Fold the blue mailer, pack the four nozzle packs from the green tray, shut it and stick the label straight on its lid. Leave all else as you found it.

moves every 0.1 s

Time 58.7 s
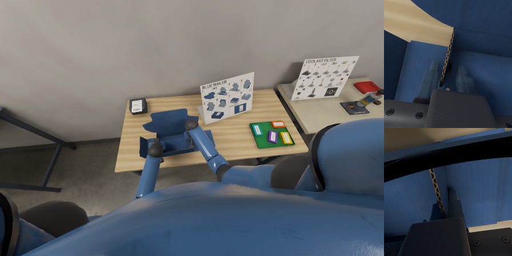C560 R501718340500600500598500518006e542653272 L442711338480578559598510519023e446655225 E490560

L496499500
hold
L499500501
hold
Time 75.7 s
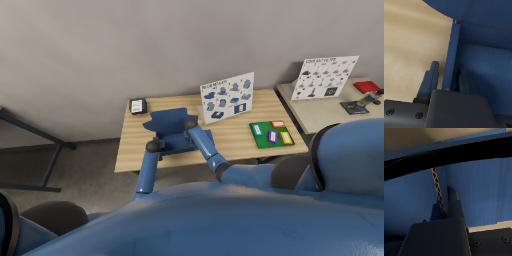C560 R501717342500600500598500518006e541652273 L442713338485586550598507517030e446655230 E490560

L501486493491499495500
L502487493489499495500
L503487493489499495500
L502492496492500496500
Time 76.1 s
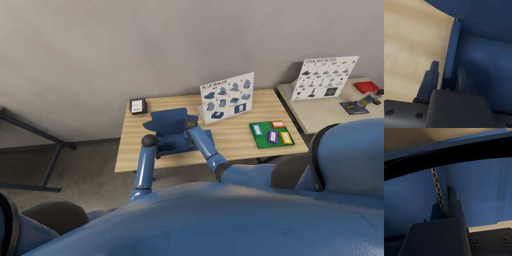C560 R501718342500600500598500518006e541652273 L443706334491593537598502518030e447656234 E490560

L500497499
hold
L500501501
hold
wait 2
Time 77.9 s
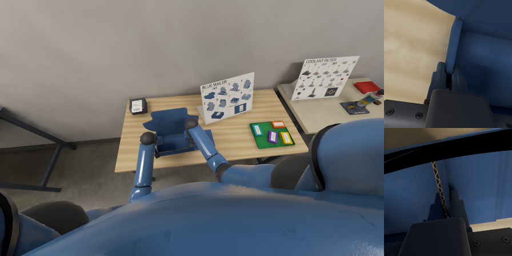C560 R501716341500600499598500518012e541653273 L443705333494595532598501518012e447656235 E490560

R503454503
R506450503 L500504500
R519463506500499499500
R536481510500497498500
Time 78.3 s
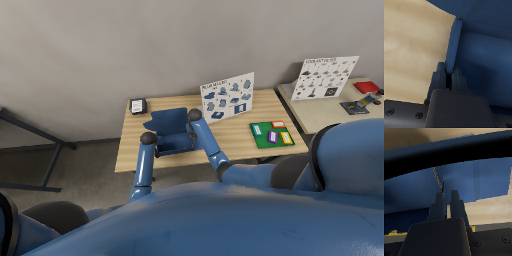C560 R508697343500600500598500520012e542652273 L444705333494595532598500518012e447656235 E490560

R547494513500496498500
R550500513500496498500
R550502513500496498500
R549502513500496498500
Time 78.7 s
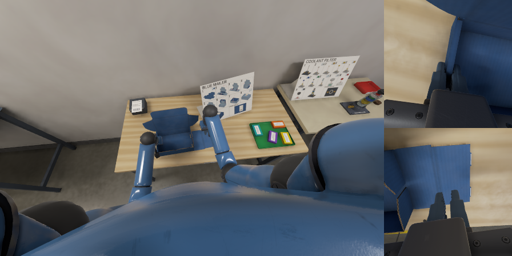C560 R527696348502600500597498525012e547653273 L443705333494595532598501518012e446656235 E490560

R534502509
R513501504501499499500
R502500502
hold
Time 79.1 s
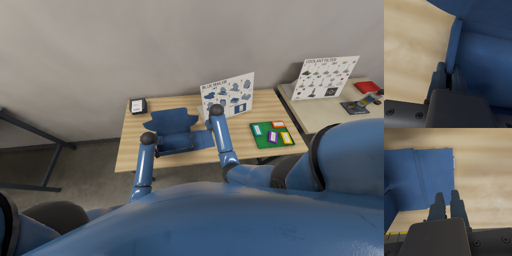C560 R536697350503600501596497527012e548653273 L443705333494595532598501518012e446656235 E490560

hold
hold
R521501507500498499540
R541505512500497498540
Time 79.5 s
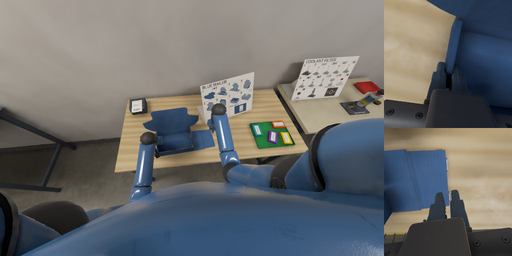C560 R542697352504600501596495529012e549653274 L444705333494595532598500518012e447656235 E490560

R538520511500498499540
R527535507500498499540
R513539503500499499540
R502536500501500500534
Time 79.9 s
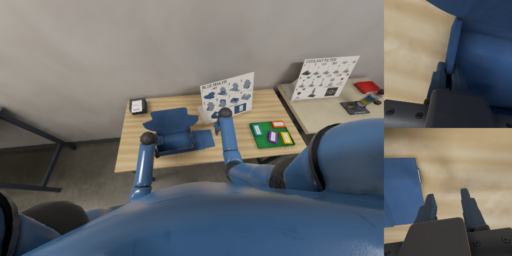C560 R552711355505600501595495531048e551653275 L443705333494595532598501518012e446656235 E490560

R497528500501500500500
R496518500
R494508500
R491502499
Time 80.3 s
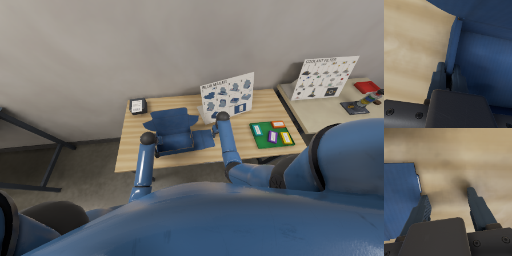C560 R550718355505600501595494531059e551653275 L443705333494595532598501518012e446656235 E490560

R490501498
R491500498501500501500
R492498499506499503500
R494495499512498505500
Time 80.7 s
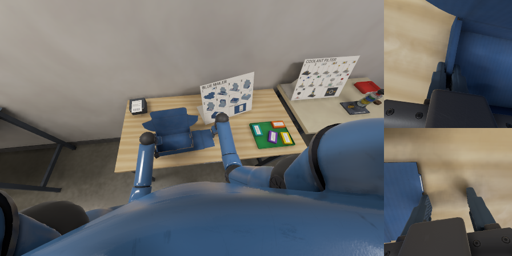C560 R548717354505600509595493531058e551653271 L443705333494595532598501518012e446656235 E490560

R494493499515498507500
R494490498515500507500
R493489495510506505500
R493489493503512504500
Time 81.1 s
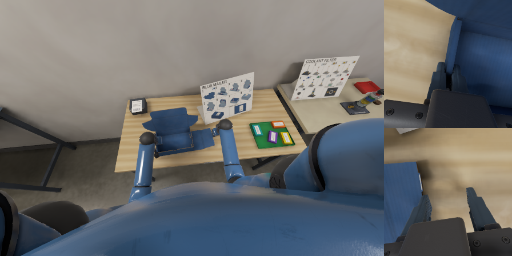C560 R548713354500596527597493525058e552655259 L443705333494595532598501518012e446656235 E490560

R490492494498509509500
R488495496496502516500
R485496496495499522500
R481496495494499525500
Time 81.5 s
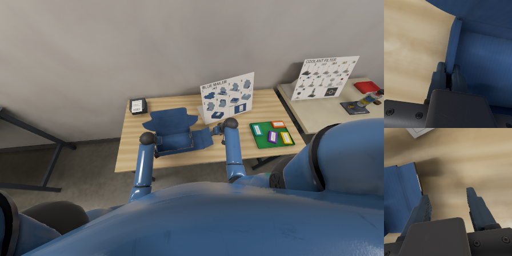C560 R543708352477595523597519517059e553655259 L443705333494595532598501518012e446656235 E490560

R477499494494499526500
R476500495495500525500
R484499498497500516500
hold
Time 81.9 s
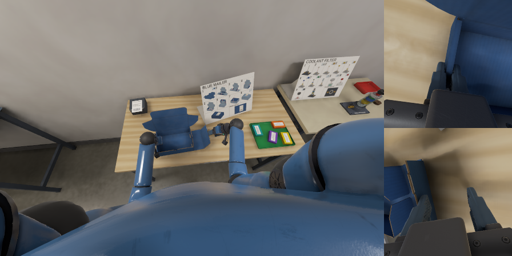C560 R536708351452586517587546515060e554655261 L443705333494595532598501518012e447656235 E490560

hold
R486500497498500513500
R472500495495500525500
R468501494495500527500
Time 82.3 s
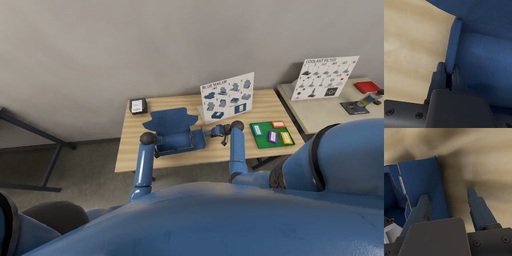C560 R528708349432572514573567513060e554655263 L443705333494595532598501518012e447656235 E490560

R468501495496500526500
R471499495496500520500
R475497496497500513500
R478494496499499506500
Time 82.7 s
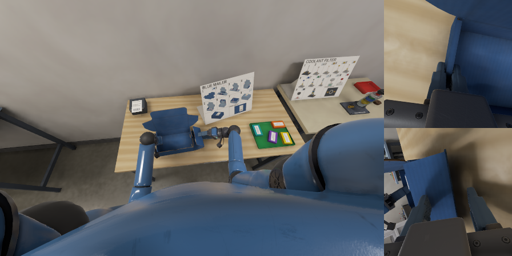C560 R516707347415552511553584509060e555655265 L443705333494595532598501518012e447656235 E490560

R480490497
R482488497501500495500
R483487497502500488500
R482488497503500483500
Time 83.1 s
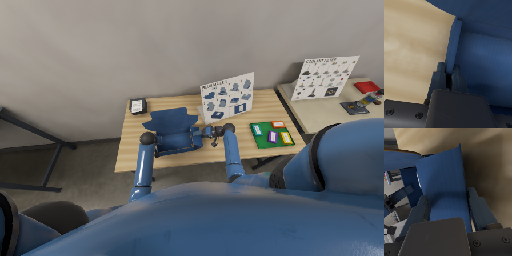C560 R508701345422562512563577511061e553655260 L443705333494595532598501518012e447656235 E490560

R480491497504500480500
R480495497504500478500
R481499497504500478500
R484503498504500477500
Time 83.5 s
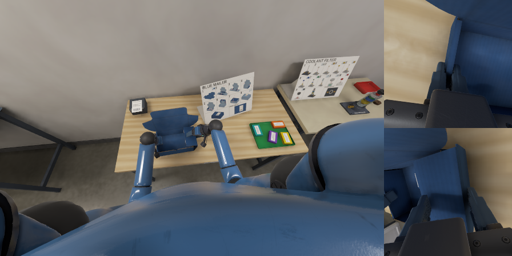C560 R500700344447583516585551515061e552655257 L443705333494595532598500518012e447656235 E490560

R487506499504500477500
R491508500506501477500
R494508502507501478500
R497505502505500487500
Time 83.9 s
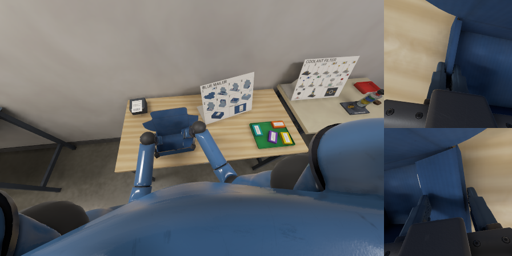C560 R496702344477594525597519517060e549655260 L443705333494595532598500518012e447656235 E490560

R499502502502500496500
hold
hold
R503501503502499498472
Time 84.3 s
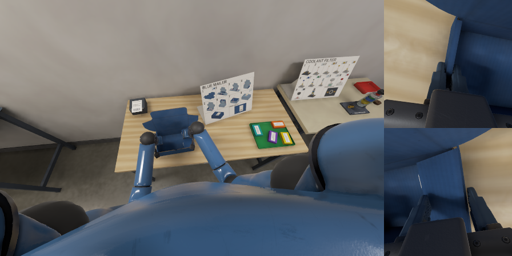C560 R496703344479594526597517517061e548655260 L443705333494595532598500518012e447656235 E490560

R505502506505499495500
R504503506508500493500
R503505506510500493500
R502509507511500493500
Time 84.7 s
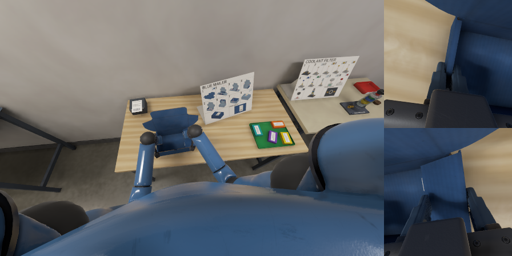C560 R497703347486592538598507520046e549655259 L443705334494594532598500518012e447656236 E490560

R503514508513502491500
R501515509513501492500
R500515509513500494497
R500514509513499496500
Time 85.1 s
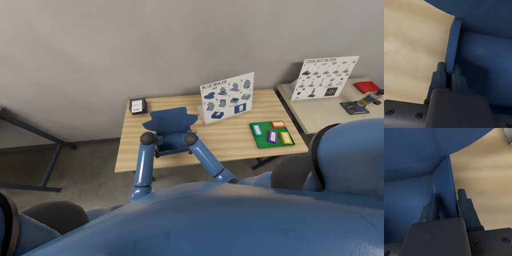C560 R498708349495585553598494519032e550655256 L443705333494594532598500518012e446656235 E490560

R499514508511499498500
R499510505506500498500
R499507503502500499496
R499506502501501499509
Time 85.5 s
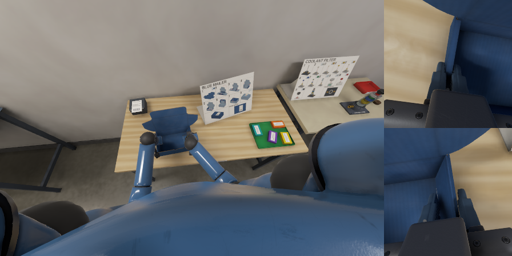C560 R498710351495579562598491520032e551656254 L443705334494594532598500518012e446656235 E490560

R499506502500501499500
hold
hold
hold
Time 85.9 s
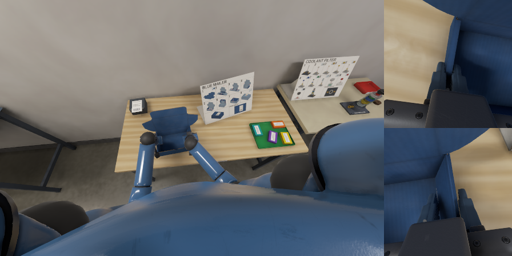C560 R498711351495579562598490520033e551656254 L443705334494594532598500518012e446656235 E490560

hold
R501503502500501499490
R503502502500501499490
R505502503500500499490
R505501503500500499490
R504501502500501499490
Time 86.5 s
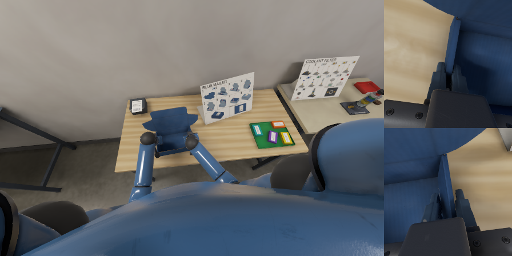C560 R499711351495579561598490520025e552656254 L443705333494595532598500518012e447656235 E490560

R503500502500501499490
R501500502501501498490
R501500502501501498490
R501501502501501498491
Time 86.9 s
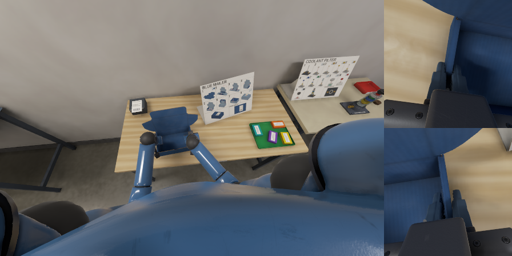C560 R499710351494579561598492520017e552656253 L443705333494595532598500518012e446656235 E490560

R501501502501501497492
R500501501501501497492
R500501501501502497492
R500503501501502497507
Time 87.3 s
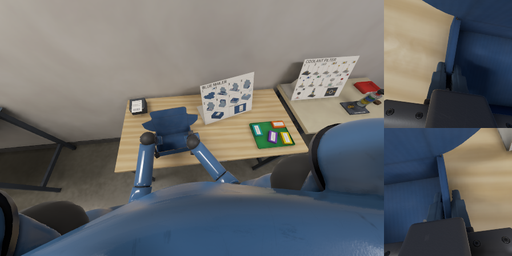C560 R500710351493579561598493520015e552656253 L443705333494595532598500518012e446656235 E490560

R500508501 L501504500500500500500
R500511501
R500516501501501496500
R500521501
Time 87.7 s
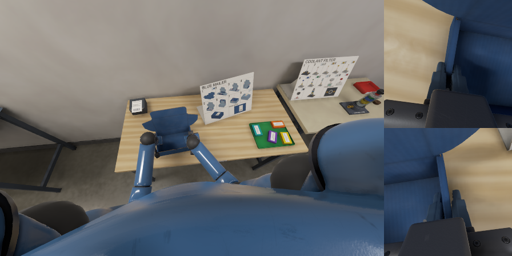C560 R500712352494579561598492520016e551656255 L443705334494594533598500518012e446656236 E490560

R499522501501501498507
R499522501502501498507
R499520502503500499507
hold
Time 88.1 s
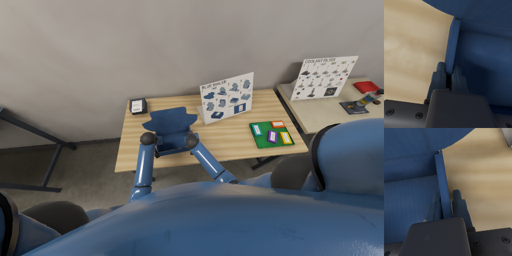C560 R499713352495580559598492520018e550656256 L443705334493594533598501518012e446656236 E490560

R500518502503501498500
hold
hold
R499518502504501499500
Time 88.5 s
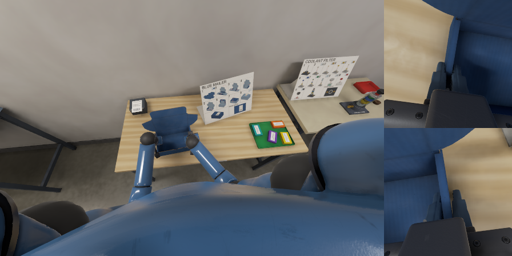C560 R499713352495581559598491520017e550656256 L443705334493594533598501518012e446656236 E490560

R499518502504501499513
hold
hold
hold
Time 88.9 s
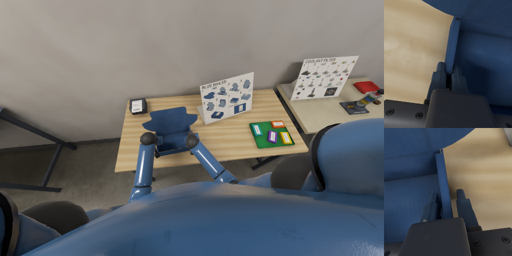C560 R499713352494581558597491521030e550656256 L443705334493594533598501518012e446656236 E490560

R500517503
hold
R501514502503503499500 L500504501498500503500
R501507499499503500500 L500504501497500508500
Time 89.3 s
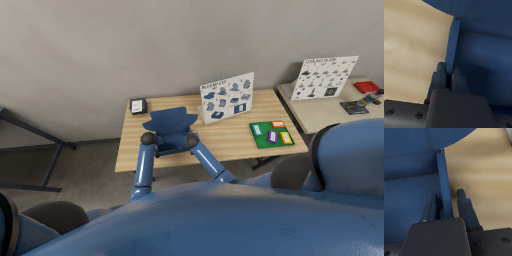C560 R499713352494582557597492522030e550656256 L443705334492594532598503518012e446656236 E490560

R501500497497504500500 L500504501498500509500
R501492495496503501500 L500504501499500505500
R500487494493502501500
R501486493490501501500
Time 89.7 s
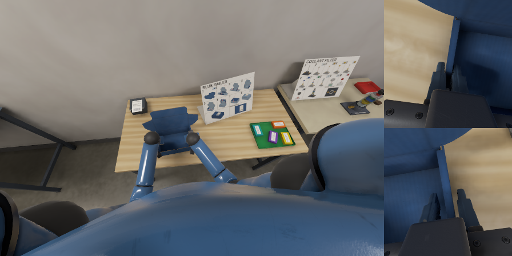C560 R500710348495588548598495520030e550655256 L443705333486594531598509518012e447656236 E490560

R501486493488501501500
R501487492488501501500
R500490494491500501500
R500496498495500500500
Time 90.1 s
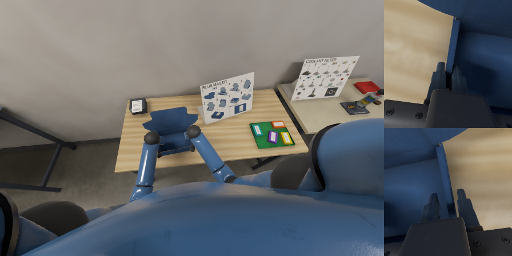C560 R500705345494594533598500519030e548655259 L443705333486594531598509518012e447656236 E490560

R500499500
hold
hold
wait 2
R501502501
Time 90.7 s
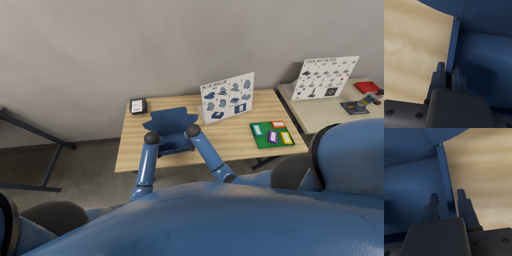C560 R500705345494595532598500519030e548655260 L443705333486594531598509518012e447656236 E490560

hold
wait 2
R500501501500500500540 L500504500499500502518
R500501501500500500540
R500500501500500500540
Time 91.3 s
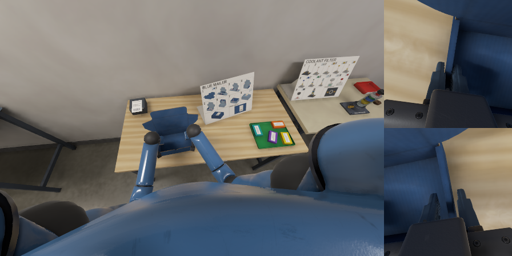C560 R501705345494595532598499519030e548655260 L443705333486594530598509518020e447656236 E490560

R500500500500500500540
R500500500500500500530
hold
hold
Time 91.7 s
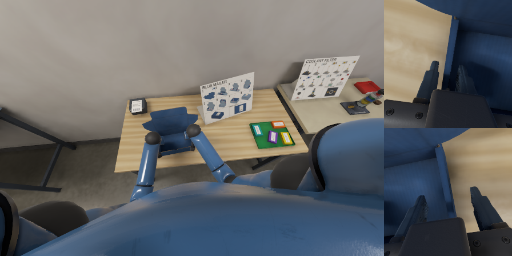C561 R501705345494595532598499519070e548655259 L443706333484594530598511518030e447655236 E490560

hold
R500488501499500500500 L499490501500499498500
R501467503497500500500 L498471503499499493500
R511459503497501500500 L491461503499499491500
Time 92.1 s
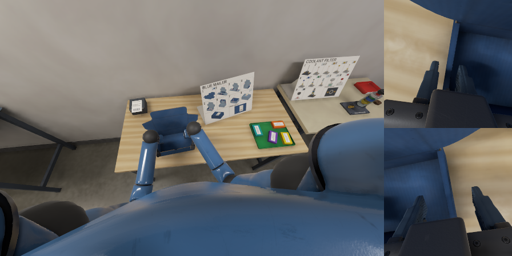C560 R501698345494595530598500520074e547655261 L443700333489595529598506519030e447655237 E490560

R527467503499502500500 L478466500499499494500
R541479501500503499500 L466478496499499497500
R549490499500503499500 L458491493
R552498498500503500500 L455499491
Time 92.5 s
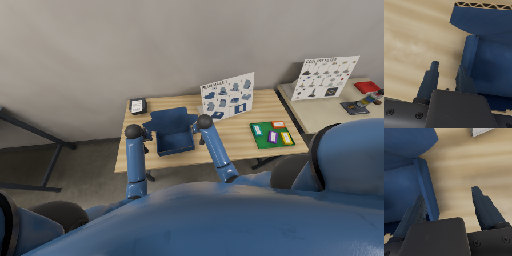C561 R517688346495596529599500516074e550655258 L429690332495596528598500520030e445655240 E490560

R553501499500503500500 L453503491
R553502499500503499500 L453505491
R552503498500502499500 L453506491
R552504498500502499500 L453506491
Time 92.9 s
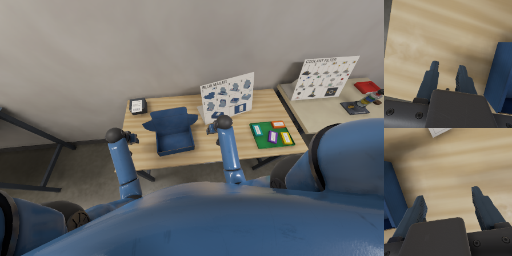C560 R540688345496596529599500513074e553656252 L408692328495596528598500520030e443655241 E490560

R552504498500503499500 L454506491
R553504499500503499500 L465505493
R553504499500503500500 L484502497
R553504498
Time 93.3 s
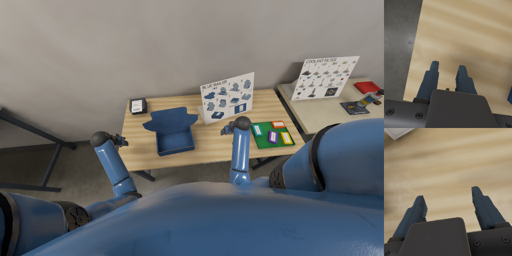C560 R563690344497596529600501509074e553656251 L394694325495596528598500520030e440655243 E490560

R553505498501502499500
R553505499501503499500
R553504499500503499500
R552503498500503499500
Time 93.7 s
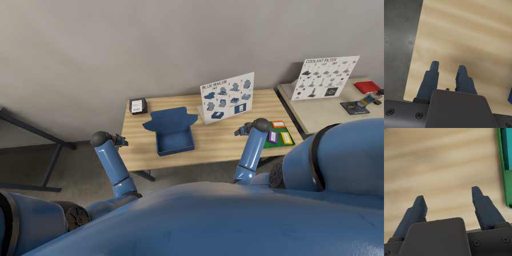C560 R584692344497595530600501506074e554655256 L394693325494596528598500520030e440655243 E490560

R552504498500503499500
R552504499
R553504499500502499500
R553504498500503499500
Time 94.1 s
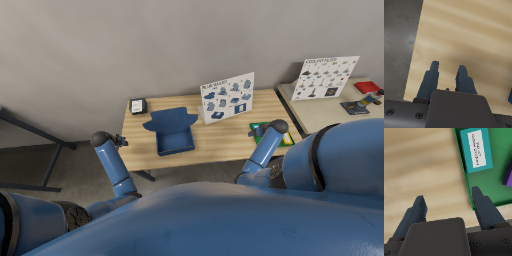C560 R610694343499595531600500502074e562654264 L394693325494596528598500520030e440655243 E490560

R553504498500503500500
R540502498500502500500
R518500499
R504500500
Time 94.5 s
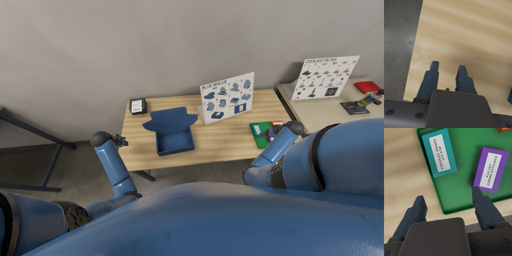C561 R626695342499595531600501499074e570652269 L393693325494596528598500520030e439655243 E490560

hold
R499499500
hold
hold
